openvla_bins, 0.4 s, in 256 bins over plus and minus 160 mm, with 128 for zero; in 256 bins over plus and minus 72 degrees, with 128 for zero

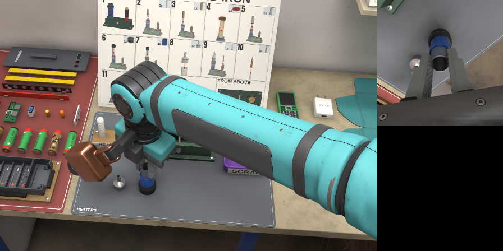R -86 87 880, -5 64 77, 82 46 -33, 21. Camera 814, 5 -64 -77

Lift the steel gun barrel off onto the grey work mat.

128 130 131 128 128 128 29
